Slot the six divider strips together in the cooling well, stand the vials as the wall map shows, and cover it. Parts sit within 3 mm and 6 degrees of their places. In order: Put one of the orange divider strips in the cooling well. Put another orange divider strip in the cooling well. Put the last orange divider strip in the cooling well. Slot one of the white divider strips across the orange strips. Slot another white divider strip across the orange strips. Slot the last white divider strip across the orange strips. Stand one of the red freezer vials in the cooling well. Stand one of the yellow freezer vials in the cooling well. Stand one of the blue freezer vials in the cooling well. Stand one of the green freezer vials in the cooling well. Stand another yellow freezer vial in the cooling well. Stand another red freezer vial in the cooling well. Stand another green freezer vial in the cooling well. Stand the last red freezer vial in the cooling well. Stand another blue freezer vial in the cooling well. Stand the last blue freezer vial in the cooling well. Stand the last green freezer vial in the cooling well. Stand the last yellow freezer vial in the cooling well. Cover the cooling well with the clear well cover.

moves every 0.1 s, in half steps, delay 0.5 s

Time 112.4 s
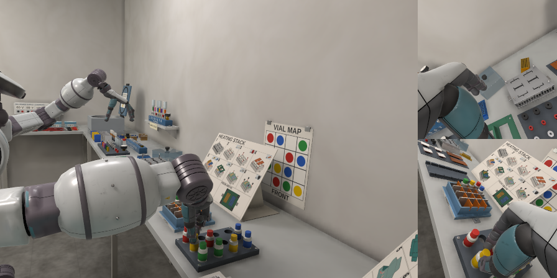C509 R497595428500599512531488594005t521539653i524574655m508554593e392554350 L377539647500600500416500445119t522514652i530370654m506370654e261546656

R497430516m500500496
R490418536
R483418560m500500496
R478428584
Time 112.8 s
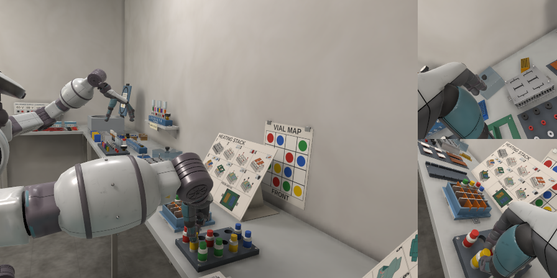C509 R497594428500599512531488594003t522541652i524573655m508554588e392554350 L377539647500600500416500445119t522514652i530370654m506370654e261547656

R474446598m500500496
R472464607e521456521
R471478609m500501498e522456524
R472492611
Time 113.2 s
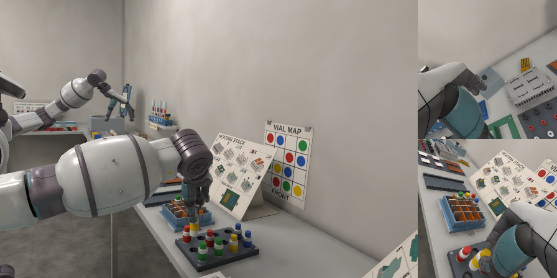C509 R495578435500599512531488594003t521541653i524573655m508554583e394548352 L377539647500600500416500445119t522514652i530370654m506370654e261546656

R472498611
R472508605
R475516596
R480522577
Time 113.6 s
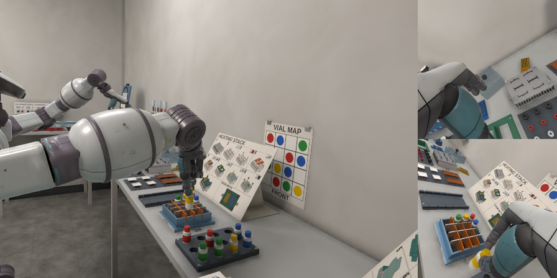C509 R490569456500599512531489594003t521541653i524573655m509555579e398537356 L377539647500600500416500445119t522514652i530370654m506370654e261547656

R484524557
R492524534
R497518516
R499510504
